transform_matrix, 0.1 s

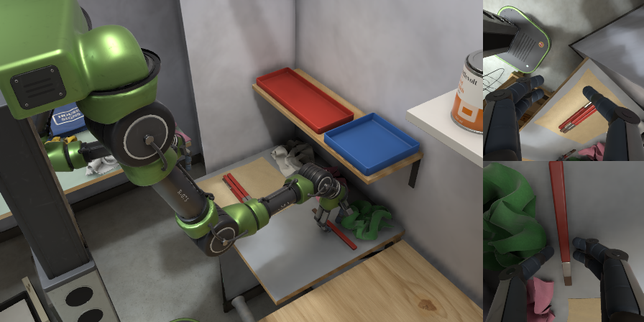R 615 -154 922, 3 0 -100, -100 -2 -3, 28, tips 0 -23 146, 12 22 146, -12 21 147. L 292 225 1002, 8 -1 -100, 83 56 6, 59, tips 0 39 145, 12 -38 147, -12 -38 147. Base. Camera -50 -884 1997, 35 68 -64, 86 -50 -7
right matrix: 0.022 -0.999 0.032 0.615 -1.000 -0.022 0.002 -0.154 -0.001 -0.032 -0.999 0.922; gripper: 0.028; thumb: 0.000 -0.023 0.146; index: 0.012 0.022 0.146; middle: -0.012 0.021 0.147
left matrix: -0.555 0.828 0.082 0.292 0.830 0.558 -0.008 0.225 -0.053 0.064 -0.997 1.002; gripper: 0.059; thumb: 0.000 0.039 0.145; index: 0.012 -0.038 0.147; middle: -0.012 -0.038 0.147
base: 0.000 0.000 0.000

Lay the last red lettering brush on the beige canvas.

right matrix: 0.022 -0.999 0.025 0.614 -1.000 -0.022 -0.004 -0.152 0.005 -0.025 -1.000 0.918; index: 0.012 0.022 0.147; middle: -0.012 0.022 0.147
left matrix: -0.555 0.828 0.083 0.292 0.830 0.557 -0.008 0.225 -0.053 0.064 -0.997 1.002; gripper: 0.060
